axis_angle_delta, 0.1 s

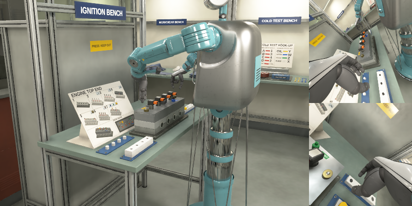R 394 -270 192, 2 2 -100, 100 0 2, 20, tips 15 22 125, 15 72 125, 6 44 74. L 270 397 265, 0 0 -100, -50 87 0, 32, tips 16 -23 124, 24 -70 125, 6 -70 125. Base. Camera -383 1492 572, 46 -85 -25, -88 -47 0

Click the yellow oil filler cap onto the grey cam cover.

right position: -1.8 -3.1 -4.1; rotation: -0.50 0.87 -0.05 0.7; gripper: 2.0; thumb: 0.0 0.0 0.0; index: 0.0 0.0 0.0; middle: 0.0 0.0 0.0
left position: 0.0 0.0 0.0; gripper: 3.2; thumb: 0.0 0.0 0.0; index: 0.0 0.0 0.0; middle: 0.0 -0.1 0.0
